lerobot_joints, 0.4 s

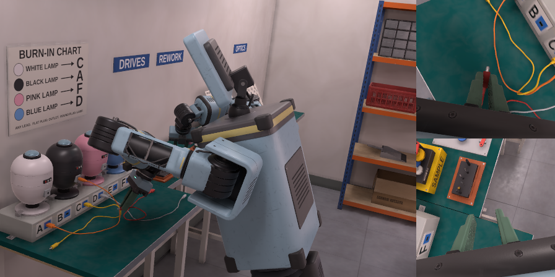R joints 128 64 -107 122 -109 97 -61, 457 -383 183, 21 -40 -89, -88 -47 0, 34. L joints 125 13 -116 115 -104 90 -30, 432 98 107, 34 37 -87, 74 -68 0, 10. Torso joints 445. Base. Camera -322 1352 807, 34 -90 -28, -92 -38 10
{"right_j1.pos": 127.9, "right_j2.pos": 63.7, "right_j3.pos": -107.3, "right_j4.pos": 121.7, "right_j5.pos": -109.3, "right_j6.pos": 97.1, "right_j7.pos": -61.5, "right_grip.pos": 31, "left_j1.pos": 124.7, "left_j2.pos": 12.7, "left_j3.pos": -115.9, "left_j4.pos": 115.1, "left_j5.pos": -103.9, "left_j6.pos": 89.8, "left_j7.pos": -29.7, "left_grip.pos": 9, "t1.pos": 445.1, "forward.pos": 0.0, "left.pos": 0.0, "turn_left.pos": 0.0}

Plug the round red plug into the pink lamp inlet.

{"right_j1.pos": 128.1, "right_j2.pos": 63.7, "right_j3.pos": -107.2, "right_j4.pos": 121.7, "right_j5.pos": -109.1, "right_j6.pos": 97.2, "right_j7.pos": -61.5, "right_grip.pos": 31, "left_j1.pos": 126.8, "left_j2.pos": 2.1, "left_j3.pos": -111.4, "left_j4.pos": 107.0, "left_j5.pos": -103.4, "left_j6.pos": 86.9, "left_j7.pos": -43.5, "left_grip.pos": 0, "t1.pos": 444.1, "forward.pos": 0.0, "left.pos": 0.0, "turn_left.pos": 0.0}
